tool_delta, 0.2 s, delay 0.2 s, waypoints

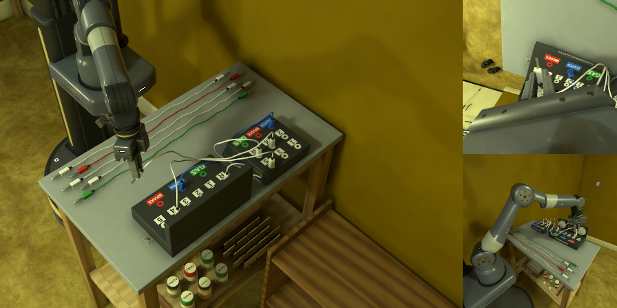R -224 1163 948, 10 97 -21, 22 19 96, 13. Base. Camera 2144, 2 75 66, 100 -2 0

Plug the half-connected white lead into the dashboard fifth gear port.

R448459523496461530488 B500501500
